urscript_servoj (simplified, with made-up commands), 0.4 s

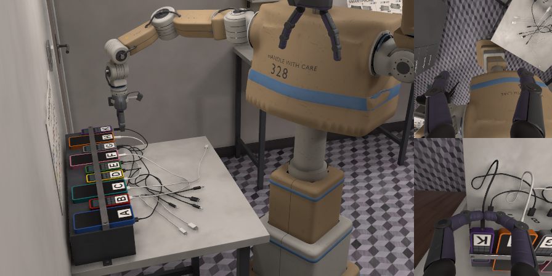R joints 78 83 -106 66 -63 9 16, 250 -667 101, 2 -1 -100, 50 86 0, 0, tips 0 -8 131, 0 7 131. L joints 170 6 -118 94 -74 77 -102, 255 124 559, 0 0 -100, 0 -100 0, 126, tips 0 75 146, 0 -74 147. Torso joints 616. Base. Camera 1204 715 870, -64 -63 -44, -69 72 -2
right: servoj([1.3661, 1.4405, -1.8432, 1.1519, -1.0929, 0.1529, 0.2832])
right: rq_move(255)
right: set_thumb([0.000, -0.008, 0.131])
right: set_index([0.000, 0.007, 0.131])
left: servoj([2.9585, 0.1097, -2.0547, 1.6394, -1.2959, 1.3473, -1.7830])
left: rq_move(0)
left: set_thumb([0.000, 0.075, 0.146])
left: set_index([0.000, -0.074, 0.147])
set_torso([0.616])
set_base([0.000, 0.000, 0.0000])

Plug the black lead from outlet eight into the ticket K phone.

right: servoj([1.3946, 1.3964, -1.8809, 1.0732, -1.0879, 0.1915, 0.2605])
right: set_thumb([0.000, 0.010, 0.117])
right: set_index([0.000, -0.019, 0.110])
left: servoj([2.9542, 0.1066, -2.0549, 1.6362, -1.2948, 1.3455, -1.7821])
set_base([0.000, 0.000, -0.0001])
